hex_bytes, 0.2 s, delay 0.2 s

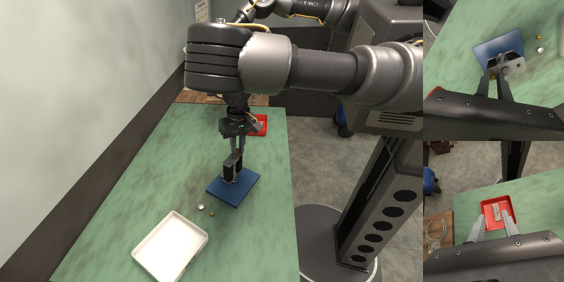R 116 458 908, 63 77 -13, -21 0 -98, 36. L 54 483 567, 0 100 0, -95 0 -32, 17. Camera 640, -4 62 79, 100 7 0

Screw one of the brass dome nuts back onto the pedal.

800800800800800800ABA7FF7FE80A800800800FFB
